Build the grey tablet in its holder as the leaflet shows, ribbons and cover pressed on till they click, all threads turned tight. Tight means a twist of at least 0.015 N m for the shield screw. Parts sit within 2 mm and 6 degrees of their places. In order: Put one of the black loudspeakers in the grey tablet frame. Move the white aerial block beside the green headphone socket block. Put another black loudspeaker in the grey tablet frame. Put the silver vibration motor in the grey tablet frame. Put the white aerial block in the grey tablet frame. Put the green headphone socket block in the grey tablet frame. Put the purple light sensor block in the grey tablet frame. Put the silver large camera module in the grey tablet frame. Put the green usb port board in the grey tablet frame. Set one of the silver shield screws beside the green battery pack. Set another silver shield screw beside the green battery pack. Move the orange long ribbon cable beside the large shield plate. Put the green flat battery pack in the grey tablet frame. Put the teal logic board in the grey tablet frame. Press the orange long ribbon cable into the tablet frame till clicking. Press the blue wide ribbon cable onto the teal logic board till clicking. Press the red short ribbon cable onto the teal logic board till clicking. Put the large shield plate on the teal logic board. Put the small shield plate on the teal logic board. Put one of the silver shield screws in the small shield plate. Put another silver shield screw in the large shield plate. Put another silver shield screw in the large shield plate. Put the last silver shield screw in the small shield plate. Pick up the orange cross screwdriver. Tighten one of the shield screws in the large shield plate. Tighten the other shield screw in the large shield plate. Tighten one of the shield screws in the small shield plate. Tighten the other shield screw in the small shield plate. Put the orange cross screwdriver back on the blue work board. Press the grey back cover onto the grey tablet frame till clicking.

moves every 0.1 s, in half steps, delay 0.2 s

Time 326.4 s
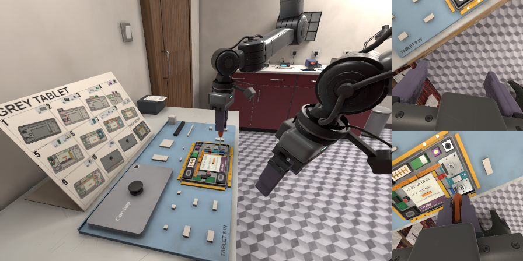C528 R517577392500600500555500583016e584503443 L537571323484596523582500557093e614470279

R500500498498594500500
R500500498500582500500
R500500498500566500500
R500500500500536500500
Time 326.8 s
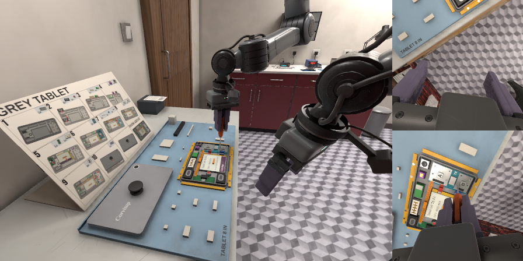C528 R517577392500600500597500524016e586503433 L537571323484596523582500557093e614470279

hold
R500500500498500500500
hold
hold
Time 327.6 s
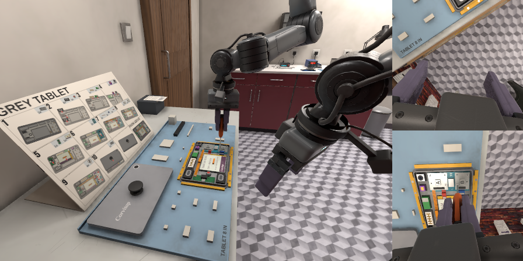C528 R517577392500600500600500494016e587502427 L537571323484596523582500557093e614470279

R498496500500402500500
R498498500500394500500
R500500500498392500500
R500500498498392500500
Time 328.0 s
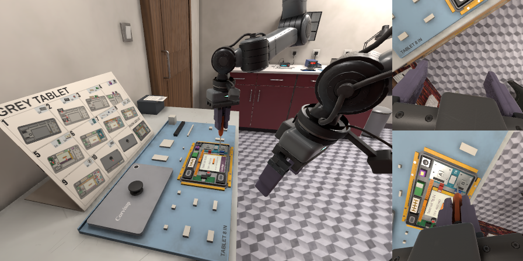C528 R517575391500600500590500545016e583503438 L537571323484596523582500557093e614470279

R502500500500392500500
R500500500500390500500
R500500500500390498500
R500500500500392498500
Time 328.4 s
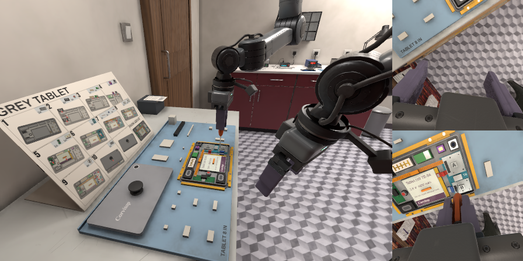C528 R517575391500600500527500596016e583503446 L537571323484596523582500557093e614470279

R498498500498392500500
R500498498498392500500
R502500498500392500500
R500500500500392500500
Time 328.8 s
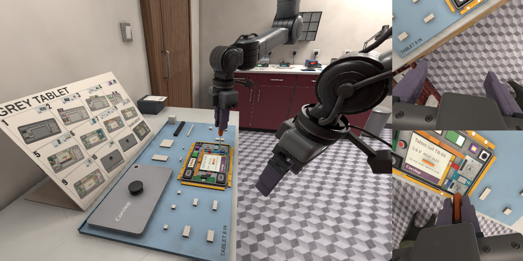C528 R517575392500600500446500584016e583502450 L537571323484596523582500557093e614470279

R498500500500392500500
R500500500500392500500
R500500500500390498500
R500500500500390498500
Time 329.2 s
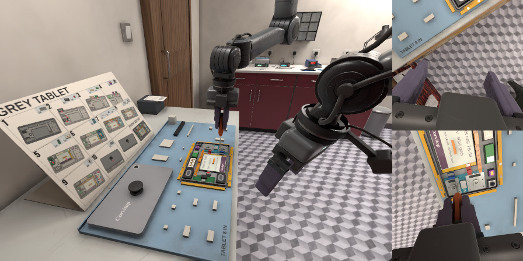C528 R517575391500600500401500517016e581502453 L537571323484596523582500557093e614470279

R502500498500392500500
R502500500500392500500
R500500502500390498500
R500500500500392498500
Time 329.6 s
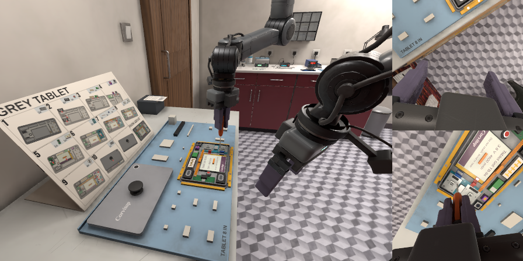C528 R517575391500600500421500438016e576502454 L537571323484596523582500557093e614470279

R500500500500400500500
R500500502500438500500
R500500502500478498500
hold
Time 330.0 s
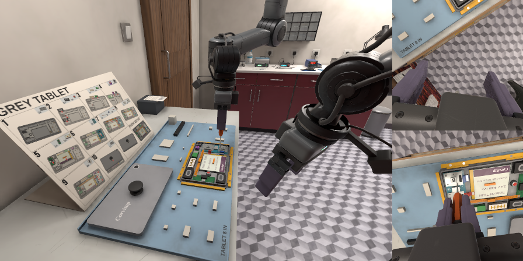C528 R517575391499600500491500400016e568503455 L537571323484596523582500557093e614470279

R500500498500502500500
hold
hold
R500504500500510500500
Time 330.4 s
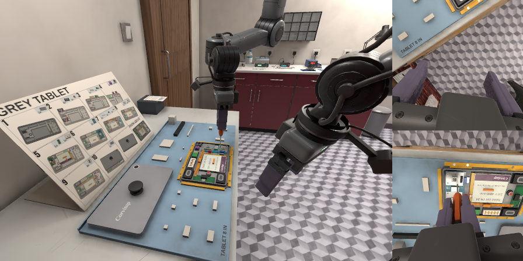C528 R517575392500600500501500400016e568503454 L537571323484596523582500557093e614470279

R500510500500520500500
R500510500500532500500
R500506500500546500500
R500504500500568500500
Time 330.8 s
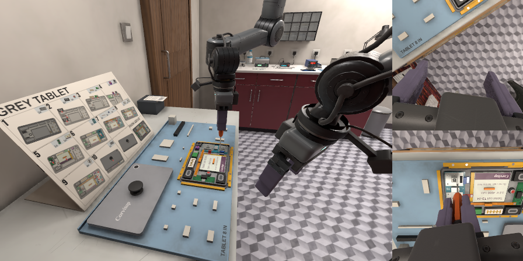C528 R517576391500600500493500400016e567503455 L537571323484596523582500557093e614470279

R500504500500588500500
R502504500500596500500
R502504498500596500500
R502504498498598500500
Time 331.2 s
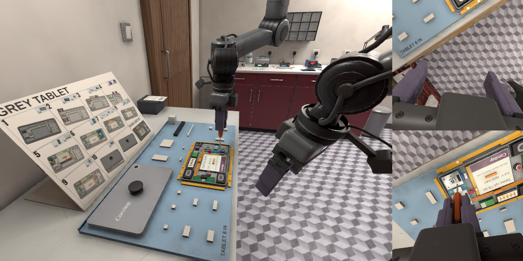C528 R517576392500600500447501415016e573503454 L537571323484596523582500557093e614470279

R500504500498598500500
R500504500500598500500
R500504500500598500500
R500504500500596502500
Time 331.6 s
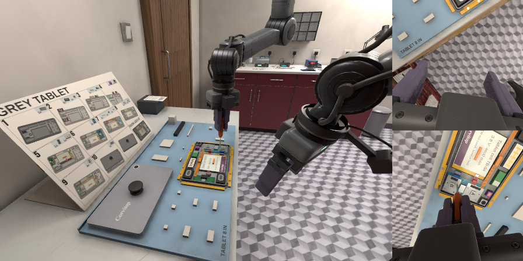C528 R517577392500600500404500473016e579502453 L537571323484596523582500557093e614470279

R500504500500598502500
R500504500500598500500
R500504498498598500500
R500504500500598502500
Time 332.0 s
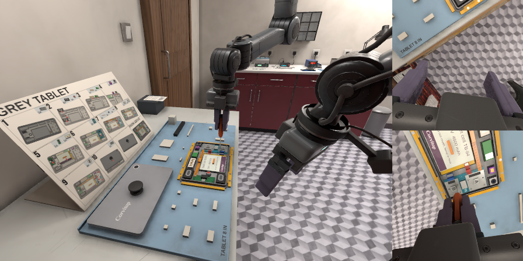C528 R517577392500600500411500545016e581502452 L537571323484596523582500557093e614470279

R500504500500598500500
R500504500498596500500
R500504500500598500500e508500473
R502504500500598500500
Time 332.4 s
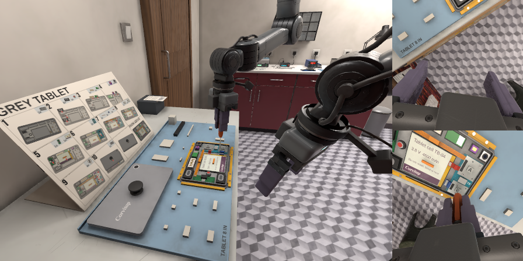C528 R517577392500600500464500593016e583502449 L537571323484596523582500557093e614470279

R502504500500598500500
R502504500500598500500
R502504498498598500500
R502504498498598500500
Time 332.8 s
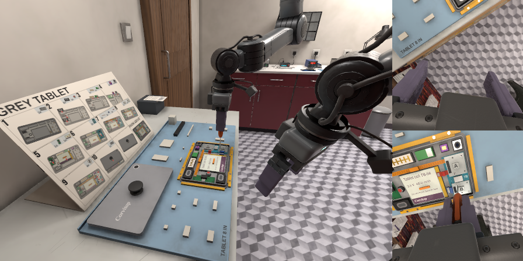C528 R517577392500600500536500593016e584502444 L537571323484596523582500557093e614470279

R502504498500598500500
R500504498500598500500
R500502498498594500500
R502502498498582502500
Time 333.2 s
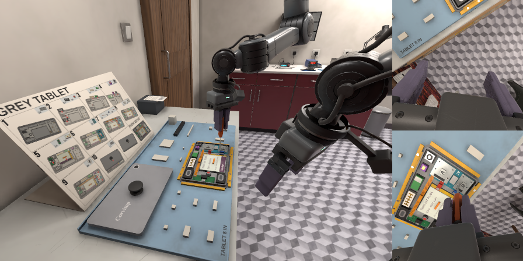C528 R517577392500600500590500544016e585503435 L537571323484596523582500557093e614470279

R500502498500566502500
R500502500500538500500
R500502500500514500500
hold
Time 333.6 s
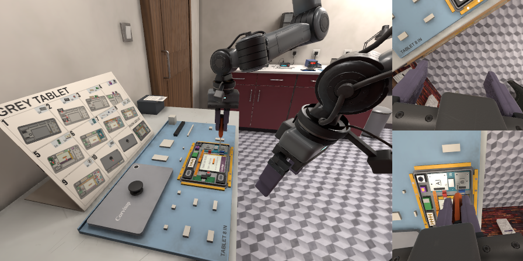C528 R517577392500600500599500485016e589500421 L537571323484596523582500557093e614470279

hold
R500496500500480500500
R500490500500456500500
R498490500500428500500
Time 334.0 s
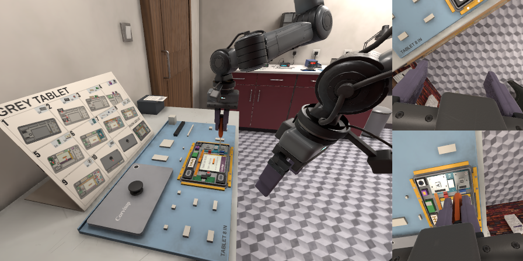C528 R517577392500600500598500479016e589500420 L537571323484596523582500557093e614470279

R498496500498404500500
R500500500500394498500
R502500498500390498500
R498498500498390500500
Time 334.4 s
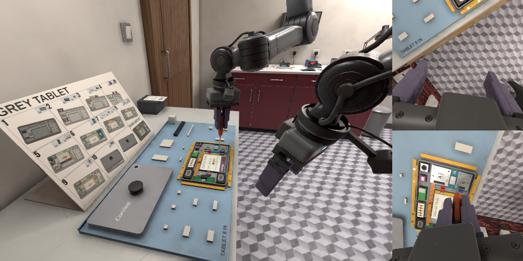C528 R517575392499600500595500530016e585502431 L537571323484596523582500557093e614470279

R500498500498392500500
R500500500500392500500
R500500498500392500500
R500500498498392500500
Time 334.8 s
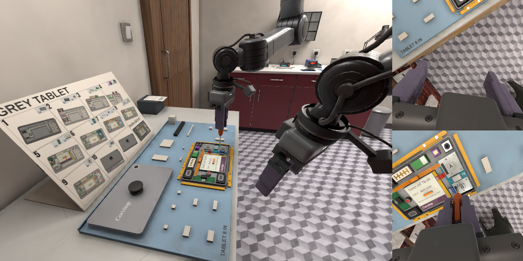C528 R517575392500600500541500591016e584503443 L537571323484596523582500557093e614470279

R500500500498392500500
R500500500500392500500
R500500500500392500500
R500500500500390500500
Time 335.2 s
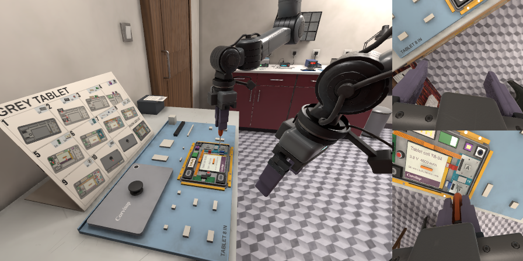C528 R517575391500600500460500592016e584502449 L537571323484596523582500557093e614470279

R500500500500390500500
R498500500500392500500
R500500498500392498500
R502500498500392498500
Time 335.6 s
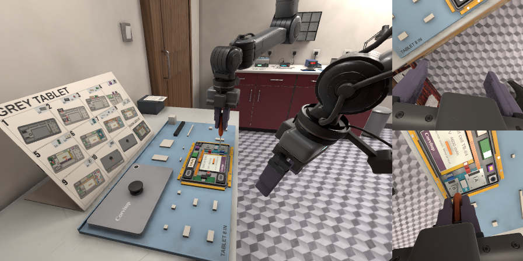C528 R517575392500600500405500531016e582502452 L537571323484596523582500557093e614470279

R500500500500392500500
R500500500500392500500
R502500500500392500500
R500500500500392500500
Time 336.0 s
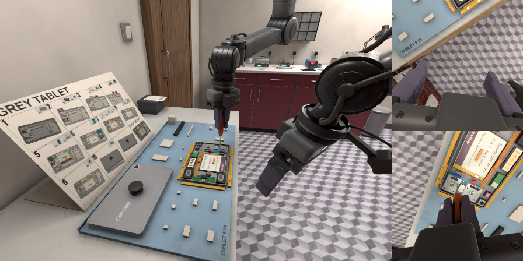C528 R517575391500600500413500450016e578502453 L537571323484596523582500557093e614470279

R500500502500398498500e478504498
R500500500500438498500
R502500498500480498500
R500500500500498500500
